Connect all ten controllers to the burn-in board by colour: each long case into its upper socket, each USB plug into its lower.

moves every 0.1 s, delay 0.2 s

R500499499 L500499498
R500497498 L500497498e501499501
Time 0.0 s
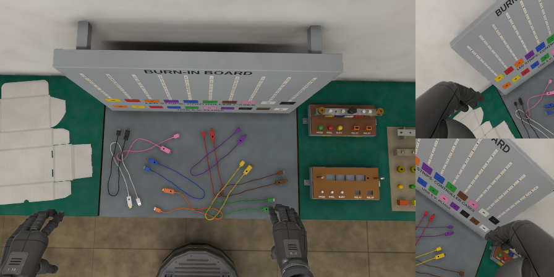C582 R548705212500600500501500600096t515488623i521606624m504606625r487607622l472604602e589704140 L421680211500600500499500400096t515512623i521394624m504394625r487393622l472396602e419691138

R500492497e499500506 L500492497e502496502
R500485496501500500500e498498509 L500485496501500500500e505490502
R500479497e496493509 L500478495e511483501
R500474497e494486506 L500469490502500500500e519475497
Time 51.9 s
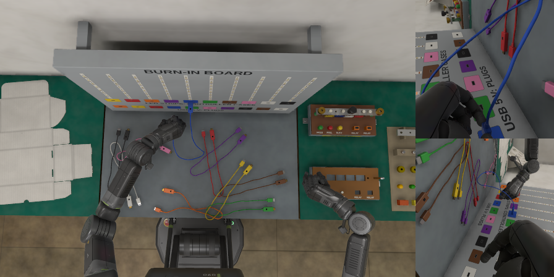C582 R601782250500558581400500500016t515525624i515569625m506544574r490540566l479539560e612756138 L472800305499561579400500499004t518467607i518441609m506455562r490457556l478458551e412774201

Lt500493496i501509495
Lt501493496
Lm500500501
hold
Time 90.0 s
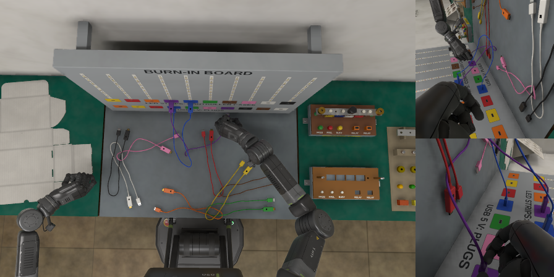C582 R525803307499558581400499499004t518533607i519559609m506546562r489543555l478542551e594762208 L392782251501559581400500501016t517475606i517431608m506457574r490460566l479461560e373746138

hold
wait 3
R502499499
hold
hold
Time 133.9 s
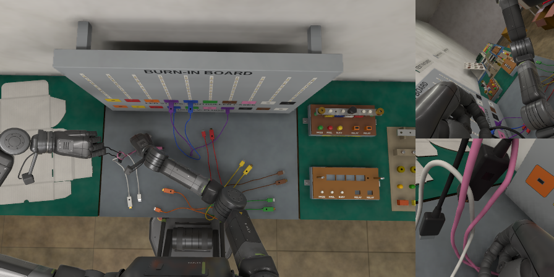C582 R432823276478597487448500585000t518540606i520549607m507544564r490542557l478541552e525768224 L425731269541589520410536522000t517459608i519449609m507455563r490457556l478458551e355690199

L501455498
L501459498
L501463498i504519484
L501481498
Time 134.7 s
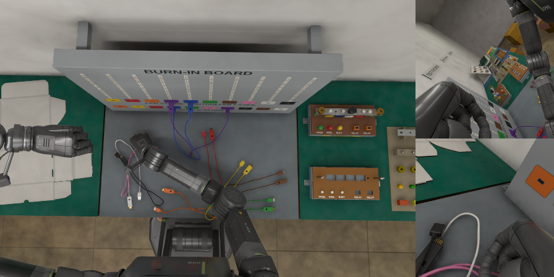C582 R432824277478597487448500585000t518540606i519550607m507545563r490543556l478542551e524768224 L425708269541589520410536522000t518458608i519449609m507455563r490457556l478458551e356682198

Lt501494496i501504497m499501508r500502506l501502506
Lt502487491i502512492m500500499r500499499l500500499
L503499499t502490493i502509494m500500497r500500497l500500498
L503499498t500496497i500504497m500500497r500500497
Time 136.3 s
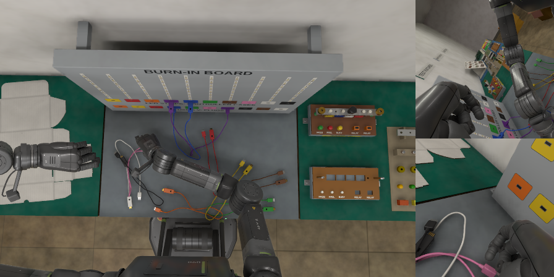C582 R443811274478597488447498585013t517527606i517567608m506544571r490541563l479539558e538766230 L422722261536588531407529524017t517475607i518430608m506456574r490461564l479462558e351693189

R554480490515490498500r500500502 L490547470517497509500i500501500r500499501
R553484490516489499500r500500502 L490547471517497510500t500499500e511563446
R552486491516489500500 L489547471517497510500i500501500e520558442
R551487491517488501500r500499501 L488548471517497511500e528553437
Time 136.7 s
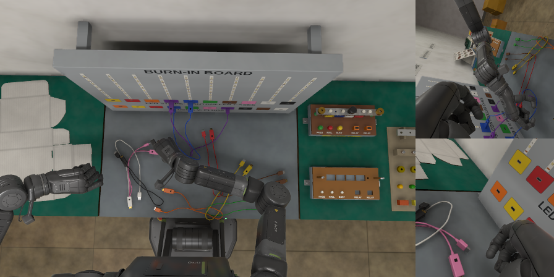C582 R462802271481598504437485577016t517525607i517569608m506544574r490541565l479539559e561764229 L417741250524582552404513525018t517476606i517430608m506456574r490460566l479461559e349717170

R549487491517489502500 L488548471516497510500e537546436
R548488491516489504500 L488548471514497510500e544539435
R549488492516489505500 L488546472512498508500e553539440
R551488492516489506500 L490543474509498507500e554531449
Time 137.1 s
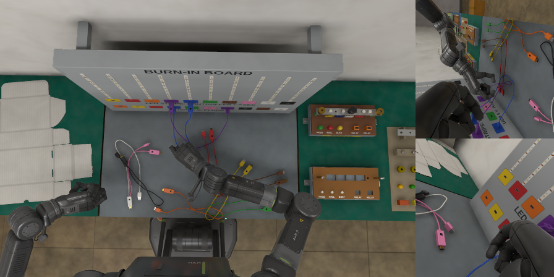C582 R482797268477595523427468561016t517525607i517569608m506544574r490540566l479539559e584759220 L412759239512570570403494522017t517475607i517431608m506456574r490460566l479461559e360738146

R553487492515489506500 L496539484503498505500e538519469
R555487492513489507500 L505533498496497502500e510507495
R554488493511491507500 L512530510489496500500e488503518
R549489494509493506500 L514529514484495499500
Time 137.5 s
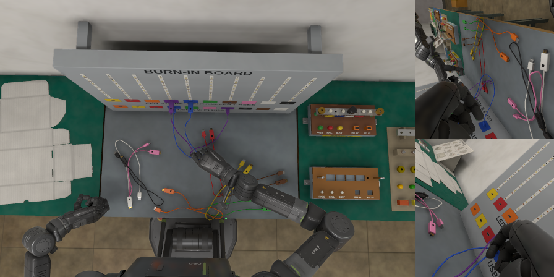C582 R502791265466586539423451540016t517525607i517569608m506544574r490540566l479539559e604749206 L409776231504563577403484518017t517475607i517431608m506456574r490460566l479461559e379750126

R546490492507493503500 L515528514482494499500
R545493489506493497500 L514527513481494498500
R547495487507492492500 L514526512481494498500
R548496485509491489500 L513526512481494497500
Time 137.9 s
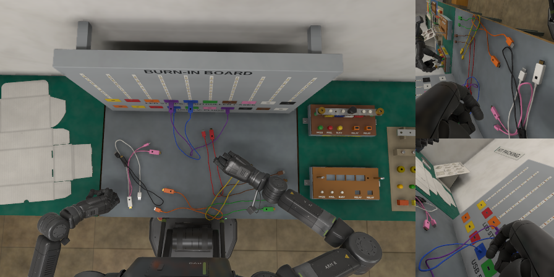C582 R521787262456578544423442526016t517525607i517569608m506544574r490540566l479539559e616735193 L414788235500578563402488514017t517475607i517431608m506456574r490460566l479461559e373752136

R548497485510490487500 L514526512482494497500
R546498486511489486500 L514526512482494497500e501517537
R544498487512488486500 L514526512483494497500
R541498487512488487500 L514525512486495497500
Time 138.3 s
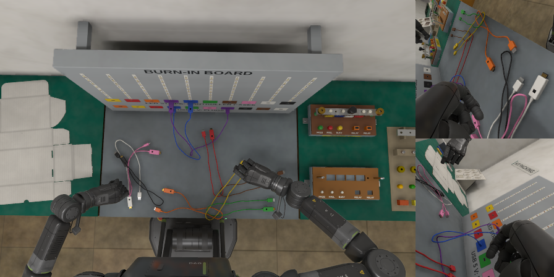C582 R540785256463578550412453509016t517525607i517569608m506544574r490540566l479539559e622720184 L419799239498591541400495508017t517475607i517431608m506456574r490460566l479461559e367755152

R540498488513489488500 L512522510489496497500
R540497488514489488500 L510518508492497498500
R541497488514489489500 L506512506495498499500
R542497487514489489500
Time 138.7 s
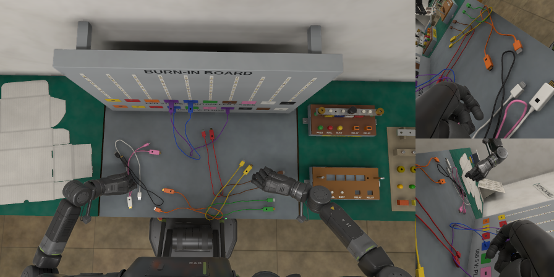C582 R557785251468575558406469488016t517525607i517569608m506544574r490540566l479539559e624710176 L424809242500597524400499502017t517475607i517431608m506456574r490460566l479461559e371762163

R543498487514489490500 L500501501
R543497487514490491500
R541497487512491493500
R536497489510493494500
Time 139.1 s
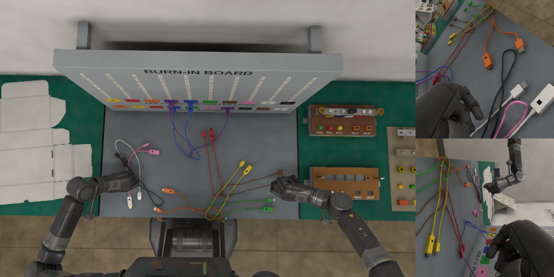C582 R574783246468567567406487469016t517525607i517569608m506544574r490540566l479539559e624702169 L426811243500598521400500501017t517475607i517431608m506456574r490460566l479461559e372764166

R530498492507495495500
R523499494505496497500
R515499496503497498500
R507499499
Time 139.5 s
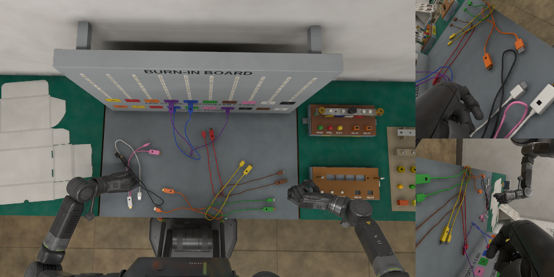C582 R587782242467560573409498460016t517525607i517569608m506544574r490540566l479539559e623698165 L426811243500598521400500501017t517475607i517431608m506456574r490460566l479461559e372764166

hold
hold
hold
hold
hold
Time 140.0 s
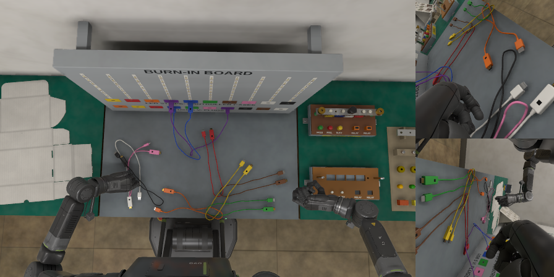C582 R590782241466559573409500458016t517525607i517569608m506544574r490540566l479539559e623698164 L426811243500598521400500501017t517475607i517431608m506456574r490460566l479461559e372764166

L498500502
L497500503
hold
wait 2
L501502500500495499500t500496500i501505500
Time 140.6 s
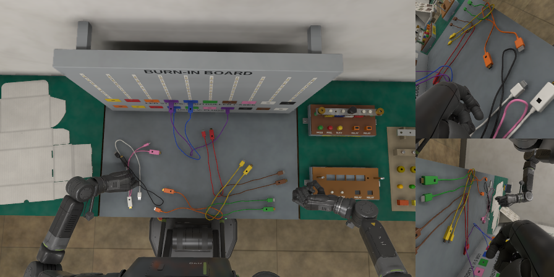C582 R590782241466559573409500458016t517525607i517569608m506544574r490540566l479539559e623698164 L425811243500598521400500501017t517475607i517431608m506456574r490460566l479461559e372764166

L502504499500490499500
L503505498500485500500t500496500i500505500
L503504498500482500500i500504500
L503504498500480500500t500498500
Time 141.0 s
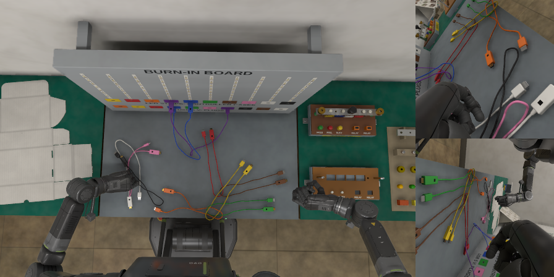C582 R590782241466559573409500458016t517525607i517569608m506544574r490540566l479539559e623698164 L426812243499598521400500495012t517473607i518434608m506456574r490460566l479461559e373765164

L502505499500479500500t500498500
L502505499500479500500t500500499e521512479
L502505499500480500500t501498498i501505498m500500499r500500499e523513480
L502505499500482500500t500499500i500501500m499500500r500500501e523512482
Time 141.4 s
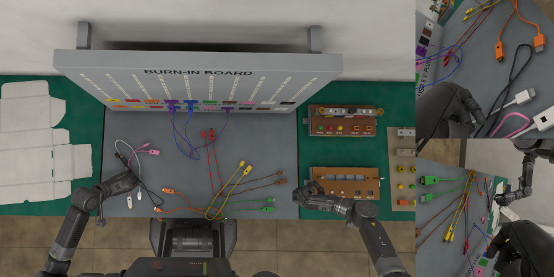C582 R590782241466559573409500458016t517525607i517569608m506544574r490540566l479539559e623698164 L427814242494598520405500469007t517469607i518438608m507456574r490460566l479461559e377767157

L502506499500485500500t500498499i500502499r500501500e520509485
L502509499500491500500t500499501i500498501m500500501r500500501e516506489
L503512498500496500500
L501514499
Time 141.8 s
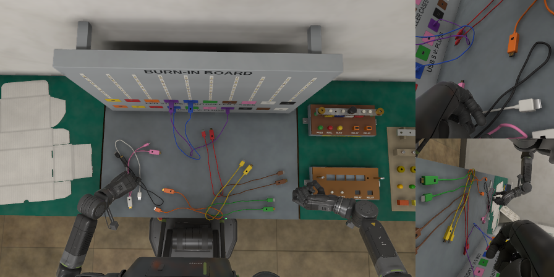C582 R590782241466559573409500458016t517525607i517569608m506544574r490540566l479539559e623698164 L428816241489598518416500445004t518468606i518440607m506456574r490460566l479461559e388772149

L500512500
L499507501
hold
hold
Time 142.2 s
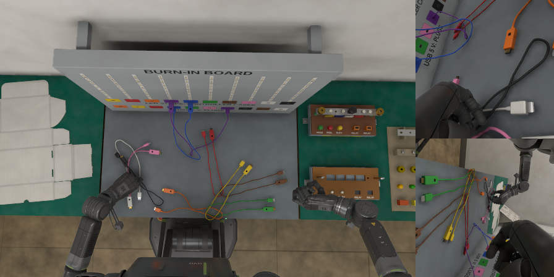C582 R590782241466559573409500458016t517525607i517569608m506544574r490540566l479539559e623698164 L428821241488598517417500444005t518467607i518439608m506456574r490460566l479461559e389773148

hold
Lt500495500i500505500
hold
Li501505500
Li501505500
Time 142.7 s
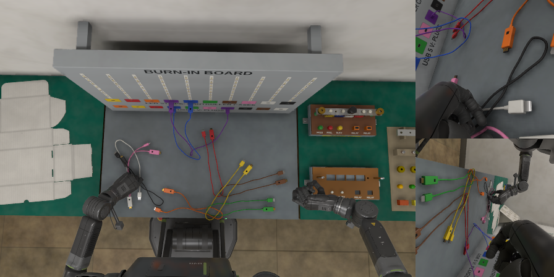C582 R590782241466559573409500458016t517525607i517569608m506544574r490540566l479539559e623698164 L428821241488598518417500444001t518465607i518441608m506456574r490460566l479461559e389773148

Li501505500
Lt499499500i500505499
Lt499497500i500505499
Lt500496500i501505499
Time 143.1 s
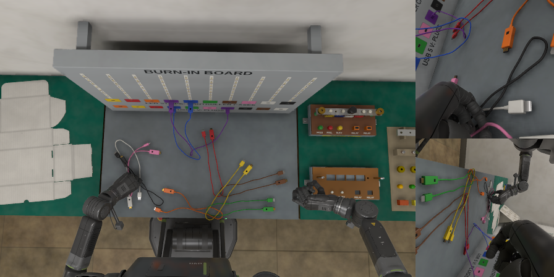C582 R590782241466559573409500458016t517525607i517569608m506544574r490540566l479539559e623698164 L428821241488598518417500444000t518462607i519447608m506456574r490460566l479461559e389773148

Lt500495500
Lt500495499
Lt501494499i500502498
Lt501494499
